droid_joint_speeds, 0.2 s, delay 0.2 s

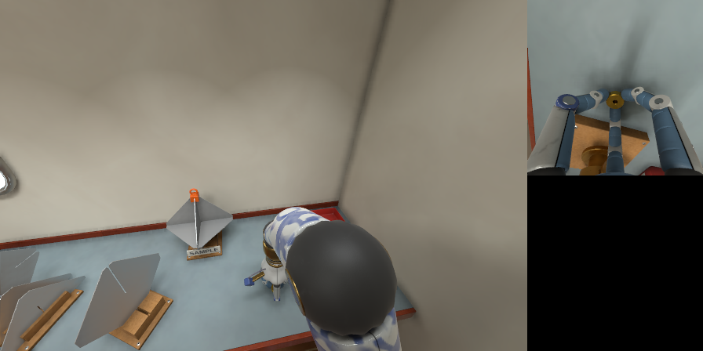R joints -60 20 -33 123 16 41 5, 381 184 18, 1 -1 -100, 98 18 1, 21, tips 0 -19 146, 16 9 146, -16 9 146. Torso joints 423. Base. Camera 28 165 669, 83 13 -54, 16 -99 0

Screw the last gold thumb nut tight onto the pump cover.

[-0.02, -0.04, -0.02, -0.01, -0.04, 0.05, 0.03, 0.97, 0.000, 0.000, 0.000, 0.000, 0.000, 0.000, 0.000, 0.000, 0.000, 0.000, 0.000, 0.000, 0.00]
